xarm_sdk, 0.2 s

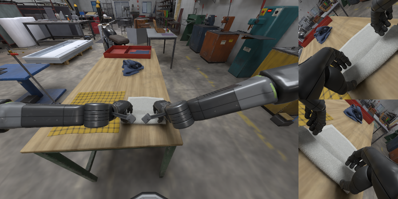R 495 -47 855, 17 6 -98, 96 22 18, 39, tips 15 20 124, 21 74 125, 4 74 125, -13 74 122, -28 76 110. L 497 107 855, 17 -7 -98, -95 23 -18, 39, tips 15 -20 124, 21 -74 125, 4 -74 125, -12 -74 122, -27 -76 109. Base. Camera 167 0 1268, 74 -1 -67, -1 -100 0
right.set_servo_cartesian([494.9, -47.5, 855.2, 169.7, -1.4, 103.1])
right.set_gripper_position(348)
right.move_thumb(14.9, 19.8, 124.5)
right.move_index(20.8, 74.2, 125.1)
right.move_middle(3.9, 74.2, 125.2)
right.move_ring(-12.9, 74.3, 122.0)
right.move_little(-27.7, 76.0, 109.7)
left.set_servo_cartesian([496.7, 106.9, 855.2, -169.3, -1.4, -103.9])
left.set_gripper_position(346)
left.move_thumb(15.2, -20.0, 124.4)
left.move_index(21.0, -74.2, 125.5)
left.move_middle(3.8, -73.9, 125.0)
left.move_ring(-12.4, -74.4, 121.7)
left.move_little(-27.2, -76.2, 108.9)
base.move(0.0, 0.0, 0.0)

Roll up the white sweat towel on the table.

right.set_servo_cartesian([492.0, -46.8, 855.2, 168.5, -1.5, 103.2])
right.move_thumb(15.0, 20.1, 124.5)
right.move_middle(3.9, 74.3, 125.2)
right.move_little(-27.7, 76.2, 109.7)
left.set_servo_cartesian([493.9, 107.4, 854.1, -168.2, -1.2, -103.9])
left.move_thumb(15.4, -19.8, 124.4)
left.move_index(20.9, -73.6, 125.5)
left.move_middle(3.8, -73.9, 124.9)
left.move_little(-27.1, -76.4, 108.9)
base.move(0.0, 0.1, 0.0)
